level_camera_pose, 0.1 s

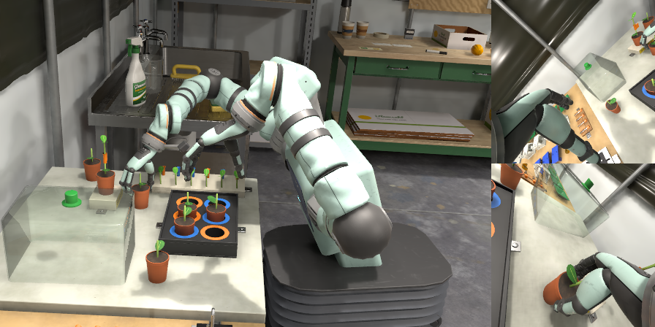R -236 655 1297, 0 100 0, -76 0 -65, 41, tips 13 8 105, 17 63 106, 3 61 106. L -28 427 931, 0 100 0, 99 0 12, 81, tips 13 10 103, 18 -89 104, 3 -90 105. Base. Camera 704, 3 40 92, 100 -7 0
R441664574500600500424500435041t500500500i500500500m500500500 L493607483500600500599500512081t500500500i500500500m500500500 B500500500

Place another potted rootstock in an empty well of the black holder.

R441658574500600500424500436026t500509500i500494499m500497500
